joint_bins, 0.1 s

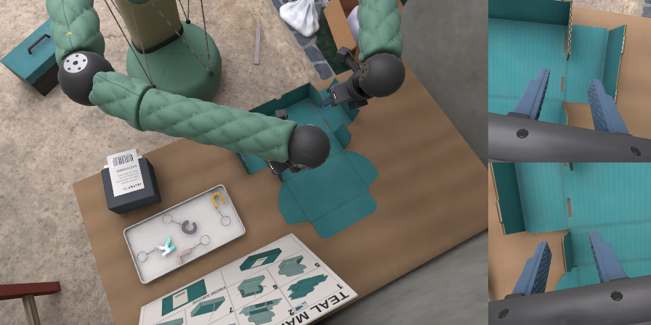R joints 94 21 -89 59 103 -106 41, 957 -119 86, -29 3 -96, 2 100 2, 45. L joints 101 21 -98 64 111 -107 28, 921 104 116, -33 7 -94, 27 96 -3, 45. Torso joints 451. Base. Camera 1122 -373 849, -25 21 -94, 59 81 2

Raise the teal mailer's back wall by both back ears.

128 127 128 125 129 127 129 104 128 127 127 127 129 128 130 105 129 128 128 128
